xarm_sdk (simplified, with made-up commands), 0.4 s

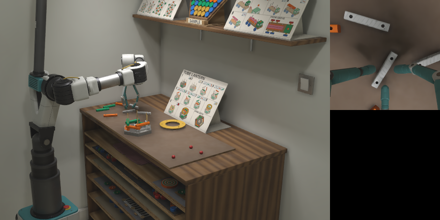R 599 30 49, 0 0 -100, -21 -98 0, 37, tips 0 -26 199, 21 12 200, -22 13 200. Base. Camera -819 -2055 863, 60 73 -32, 77 -63 0
arm.set_servo_cartesian([599.0, 29.7, 49.3, 179.8, 0.2, -11.9])
arm.set_gripper_position(182)
arm.move_thumb(0.0, -25.7, 199.2)
arm.move_index(21.4, 12.4, 199.6)
arm.move_middle(-21.6, 12.6, 199.8)
base.move(0.0, 0.0, 0.0)

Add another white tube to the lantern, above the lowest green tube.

arm.set_servo_cartesian([599.2, 28.6, 36.0, 179.9, 0.0, -12.0])
arm.set_gripper_position(135)
arm.move_thumb(0.0, -21.6, 199.2)
arm.move_index(17.4, 9.4, 199.6)
arm.move_middle(-16.6, 9.6, 199.8)
base.move(0.0, 0.2, 0.0)
